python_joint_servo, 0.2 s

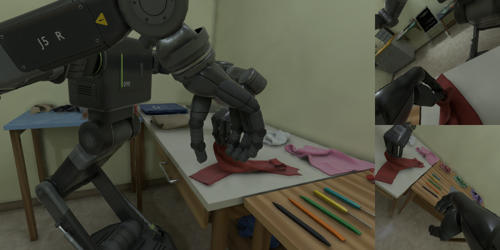R joints 65 68 -45 95 96 -76 -24, 488 -357 1012, 0 0 -100, 70 71 0, 40, tips 15 20 124, 21 74 125, 4 74 126, -13 75 122, -28 77 109. L joints 87 24 -91 85 120 -72 -72, 419 5 905, -1 0 -100, 59 80 0, 0, tips 17 -38 125, 22 -49 125, 7 -50 126, -12 -47 122, -27 -49 109. Torso joints 279. Base. Camera 553 -667 1139, -34 90 -26, 93 36 4
right.servo_j([1.138, 1.193, -0.777, 1.650, 1.676, -1.325, -0.415])
right.gripper.move(0.040)
right.move_thumb(0.015, 0.020, 0.124)
right.move_index(0.021, 0.074, 0.125)
right.move_middle(0.004, 0.074, 0.126)
right.move_ring(-0.013, 0.075, 0.122)
right.move_little(-0.028, 0.077, 0.109)
left.servo_j([1.516, 0.413, -1.595, 1.479, 2.096, -1.258, -1.258])
left.gripper.move(0.000)
left.move_thumb(0.017, -0.038, 0.125)
left.move_index(0.022, -0.049, 0.125)
left.move_middle(0.007, -0.050, 0.126)
left.move_ring(-0.012, -0.047, 0.122)
left.move_little(-0.027, -0.049, 0.109)
torso.move(0.279)
base.move(0.000, 0.000, 0.000)

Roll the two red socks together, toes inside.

right.servo_j([1.136, 1.193, -0.777, 1.650, 1.676, -1.323, -0.415])
right.move_thumb(0.015, 0.020, 0.125)
right.move_index(0.021, 0.075, 0.125)
right.move_middle(0.005, 0.075, 0.125)
right.move_ring(-0.012, 0.075, 0.121)
left.servo_j([1.494, 0.392, -1.599, 1.474, 2.093, -1.299, -1.341])
left.move_thumb(0.019, -0.073, 0.107)
left.move_index(0.019, -0.030, 0.116)
left.move_middle(0.005, -0.038, 0.120)
left.move_ring(-0.012, -0.047, 0.121)
